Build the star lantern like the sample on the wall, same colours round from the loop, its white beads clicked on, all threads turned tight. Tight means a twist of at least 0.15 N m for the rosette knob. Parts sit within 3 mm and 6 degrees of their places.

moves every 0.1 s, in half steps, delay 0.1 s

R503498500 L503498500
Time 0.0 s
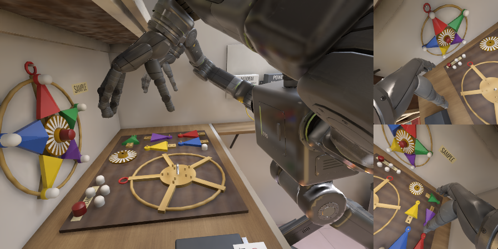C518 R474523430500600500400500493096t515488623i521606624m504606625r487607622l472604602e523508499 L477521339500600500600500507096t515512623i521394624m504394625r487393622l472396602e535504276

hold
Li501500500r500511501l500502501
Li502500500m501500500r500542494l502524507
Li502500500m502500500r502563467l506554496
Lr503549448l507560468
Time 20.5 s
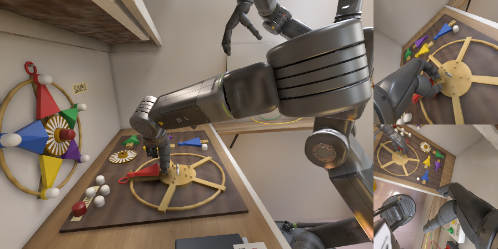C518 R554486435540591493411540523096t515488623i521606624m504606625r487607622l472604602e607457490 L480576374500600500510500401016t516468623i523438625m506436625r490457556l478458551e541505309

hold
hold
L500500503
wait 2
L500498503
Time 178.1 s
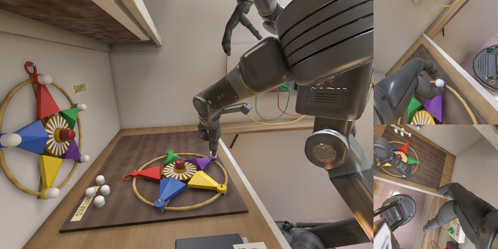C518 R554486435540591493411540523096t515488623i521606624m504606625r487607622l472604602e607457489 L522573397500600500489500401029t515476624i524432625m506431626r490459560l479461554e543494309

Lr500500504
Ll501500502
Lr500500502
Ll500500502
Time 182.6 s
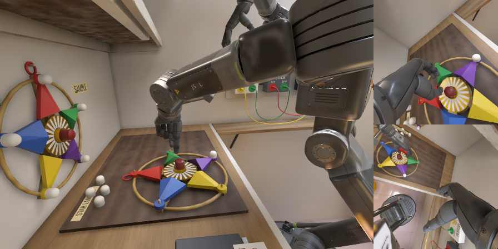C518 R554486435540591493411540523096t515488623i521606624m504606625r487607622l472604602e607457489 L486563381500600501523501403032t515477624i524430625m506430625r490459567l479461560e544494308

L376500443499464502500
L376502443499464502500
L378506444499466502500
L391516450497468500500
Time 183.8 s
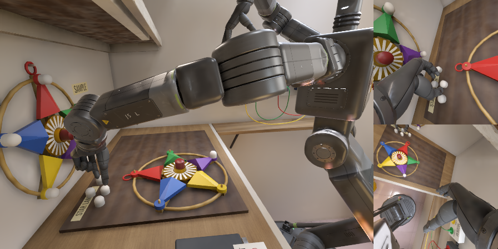C518 R554486435540591493411540523096t515488623i521606624m504606625r487607622l472604602e607457490 L439573359501600500564499423032t515477624i524430625m506430625r490460567l479461560e525504323

hold
L503502503
L503510503500500503500
L503520503
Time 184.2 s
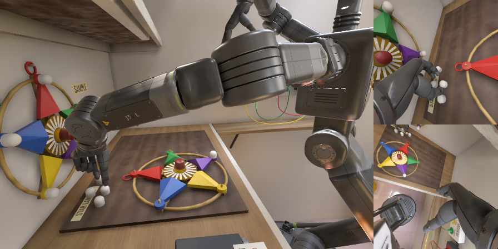C518 R554486435540591493411540523096t515488623i521606624m504606625r487607622l472604602e607457490 L439574359501600500564499423032t515477624i524430625m506430625r490459567l479461560e525504323

L504528501
L502528501
L502526501
L502518501
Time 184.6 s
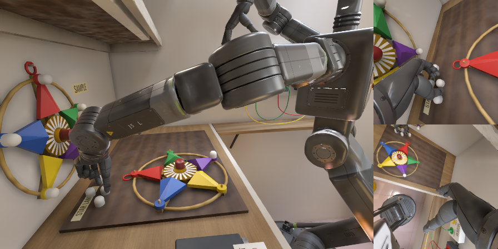C518 R554486435540591493411540523096t515488623i521606624m504606625r487607622l472604602e607457490 L439579359500600500564500423032t515477624i524430625m506430625r490460567l479461560e524505324

L503510503
hold
hold
hold
hold
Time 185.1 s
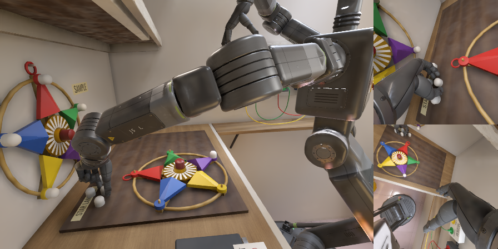C518 R554486435540591493411540523096t515488623i521606624m504606625r487607622l472604602e607457490 L439582359500600500564500423032t515477624i524430625m506430625r490460567l479461560e523506325

hold
L503496500
hold
hold
L503496503
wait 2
Lt500495500i500505500m500505500
hold
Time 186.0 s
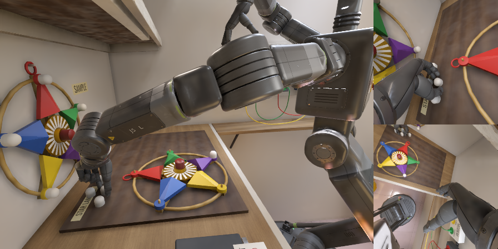C518 R554486435540591493411540523096t515488623i521606624m504606625r487607622l472604602e607457490 L439582359500600500564500423032t515477624i524430625m506430625r490460567l479461560e523506325

Li500505500m500505500
Lt500496500i500505500m500505500
Li500505500m500505500
Lt500499500i500505500m500503500
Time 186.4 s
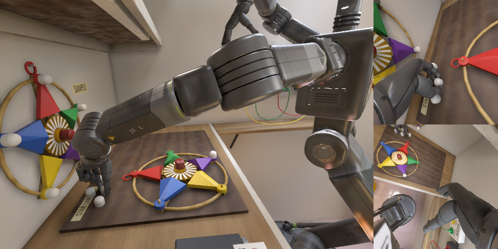C518 R554486435540591493411540523096t515488623i521606624m504606625r487607622l472604602e607457490 L439582359500600500564500423020t515472624i524437626m506436626r490459567l479461560e523506325

Li500501500m500501500
Lt500493498i499502499m500503498r500500499l500500499
Lt501487497i499504499m500505498r500500497l500500497
Lt501484496i499507498m499507497l501500497
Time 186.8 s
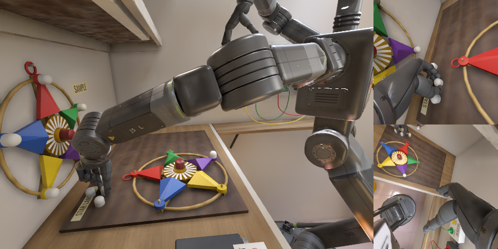C518 R554486435540591493411540523096t515488623i521606624m504606625r487607622l472604602e607457490 L439582359500600500564500423018t515471624i524439625m507438625r490459566l479461559e523506325

L502492501t501486496r500500497
L502486501t501486496i499508497m500509497r500500497l501499497
L505472504
L509456508t501488497i499506498m500507497r499500497l500500498
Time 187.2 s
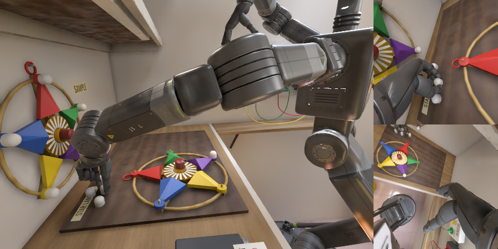C518 R554486435540591493411540523096t515488623i521606624m504606625r487607622l472604602e607457490 L439580359500600500564500423016t516470624i524440625m506438625r491460562l479460555e524505324

L519444521500498500500t500490498i499504499m499506498r499500497l500500498
L537440537l500500498
L554452554500496500500r500499497l500499498
L565472566500496500500t501489497e528486472
